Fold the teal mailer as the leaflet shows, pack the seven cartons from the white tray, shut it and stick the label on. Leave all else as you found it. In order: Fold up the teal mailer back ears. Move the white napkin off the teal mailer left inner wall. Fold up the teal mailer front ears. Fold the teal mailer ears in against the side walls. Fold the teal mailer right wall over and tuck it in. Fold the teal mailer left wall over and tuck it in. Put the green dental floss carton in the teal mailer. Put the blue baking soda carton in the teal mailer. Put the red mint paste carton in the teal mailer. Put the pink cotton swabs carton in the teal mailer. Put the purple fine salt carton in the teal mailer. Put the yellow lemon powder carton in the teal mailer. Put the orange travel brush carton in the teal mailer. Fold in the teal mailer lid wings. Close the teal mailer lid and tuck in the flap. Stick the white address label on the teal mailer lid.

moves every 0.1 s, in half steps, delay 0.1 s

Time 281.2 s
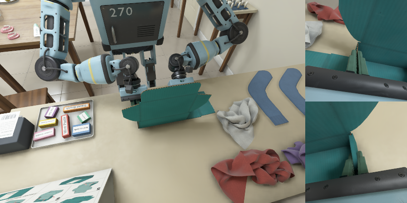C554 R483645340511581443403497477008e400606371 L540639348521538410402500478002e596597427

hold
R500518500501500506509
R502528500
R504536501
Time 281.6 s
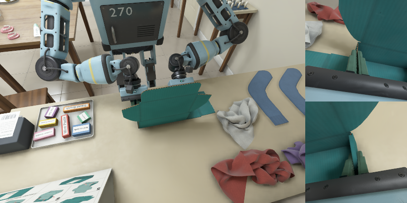C554 R483645340510581443403496477010e401606371 L540639348521538410403500478002e596597427

R501540502501498502509
R500538502
R500530500
R500526500
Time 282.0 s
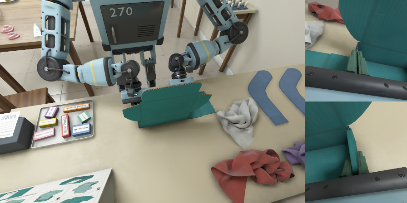C554 R483650340510582443403496476010e401608373 L540639348521538410403500477002e596597427

hold
hold
hold
R500522498495502503490 L502508500502500500524
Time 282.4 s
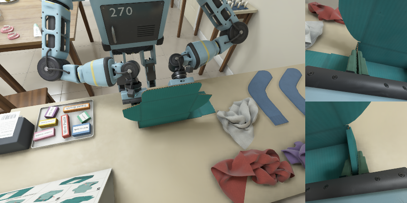C554 R483650340510583445403496476010e401608373 L540639348521538410403500477002e596597427

hold
hold
hold
hold
